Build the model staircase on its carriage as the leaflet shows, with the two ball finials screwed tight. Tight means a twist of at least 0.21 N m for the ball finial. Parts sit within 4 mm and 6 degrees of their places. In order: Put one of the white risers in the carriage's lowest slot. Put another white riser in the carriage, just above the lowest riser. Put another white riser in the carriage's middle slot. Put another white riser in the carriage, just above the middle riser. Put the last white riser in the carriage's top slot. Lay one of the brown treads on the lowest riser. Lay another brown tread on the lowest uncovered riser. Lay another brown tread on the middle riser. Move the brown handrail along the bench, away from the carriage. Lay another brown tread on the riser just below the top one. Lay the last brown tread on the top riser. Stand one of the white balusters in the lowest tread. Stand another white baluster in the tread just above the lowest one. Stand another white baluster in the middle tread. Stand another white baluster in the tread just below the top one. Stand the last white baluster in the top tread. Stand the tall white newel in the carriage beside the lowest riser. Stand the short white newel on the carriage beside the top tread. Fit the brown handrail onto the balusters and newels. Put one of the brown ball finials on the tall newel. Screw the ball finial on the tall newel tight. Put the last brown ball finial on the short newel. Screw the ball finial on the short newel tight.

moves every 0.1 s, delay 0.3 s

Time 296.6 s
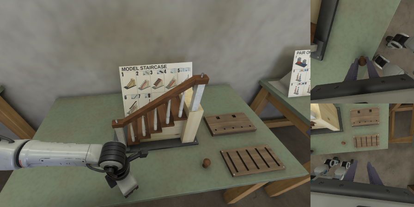C543 R603570300500600500599500489038e635522235 L473650294500600500563500422029e399570288 E506543

L496463517500468500500
L495462518500467500500
L495464519499467501500
L495465521499467501500
L495467523500467500500
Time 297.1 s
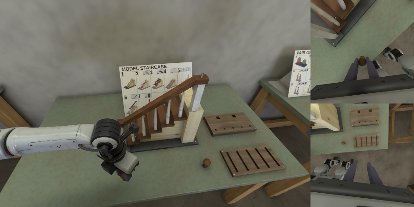C543 R603570300500600500599500489038e635522235 L471633301501600500590500456029e397565289 E506543

L494469525501467500500
L493471526500467500500
L493471528500467500500e503485508
L493472530500468501500e502477510
L493474531500468501500e503476510
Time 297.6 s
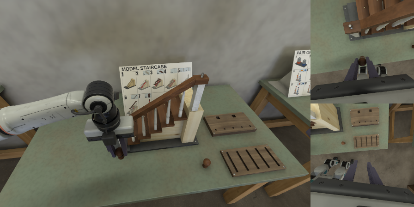C543 R603570300500600500599500489038e635522235 L468614314500600500598500518029e397559292 E506543

L493474531500467500500e502474508
L493474531501467500500e503476507
L493475530501469500500e505477507
L494480526500473500500e507480507
L495492518500481500500
